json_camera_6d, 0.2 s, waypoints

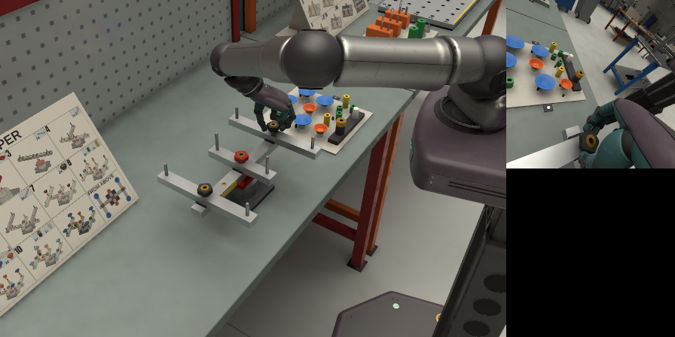R 51 -110 1328, 0 76 66, 99 -10 12, 28, tips 13 25 124, 24 67 125, 7 69 126, -10 43 56, -22 42 51. Base. Camera 909, 0 -76 -65
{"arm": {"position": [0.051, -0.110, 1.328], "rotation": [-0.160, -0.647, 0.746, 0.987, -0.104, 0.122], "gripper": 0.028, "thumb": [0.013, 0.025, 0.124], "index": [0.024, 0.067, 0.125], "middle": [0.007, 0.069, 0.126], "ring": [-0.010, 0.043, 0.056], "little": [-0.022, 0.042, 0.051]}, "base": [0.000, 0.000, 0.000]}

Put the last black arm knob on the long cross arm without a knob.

{"arm": {"position": [0.051, -0.110, 1.328], "rotation": [-0.106, -0.648, 0.754, 0.994, -0.069, 0.080], "gripper": 0.041, "thumb": [0.014, 0.019, 0.125], "index": [0.023, 0.076, 0.125], "middle": [0.007, 0.076, 0.125], "ring": [-0.010, 0.040, 0.060], "little": [-0.022, 0.039, 0.055]}, "base": [0.000, 0.000, 0.000]}
